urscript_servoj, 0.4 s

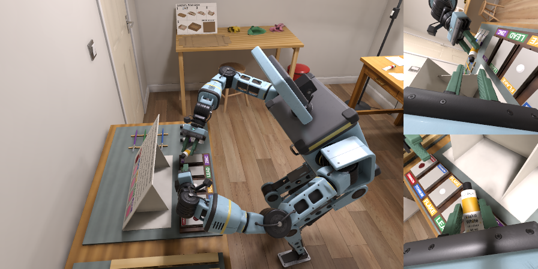R joints 140 43 -104 104 -91 36 14, 626 -92 117, 47 57 -67, 77 -64 -1, 33. L joints 105 22 -47 56 -52 80 -153, 654 66 159, -13 -97 -21, -12 23 -97, 28. Torso joints 257. Base. Camera 736 840 972, -15 -77 -63, -98 20 -1
servoj([2.4369, 0.7533, -1.8115, 1.8103, -1.5934, 0.6358, 0.2463]) # right
rq_move(178) # right
servoj([1.8326, 0.3828, -0.8187, 0.9821, -0.9134, 1.3969, -2.6778]) # left
rq_move(189) # left
set_torso([0.257])
set_base([0.000, 0.000, 0.0000])

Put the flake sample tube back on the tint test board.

servoj([2.4024, 0.8459, -1.7786, 2.0127, -2.0917, 0.9461, 1.0000]) # right
rq_move(181) # right
servoj([1.8303, 0.3809, -0.8162, 0.9799, -0.9166, 1.3982, -2.6788]) # left
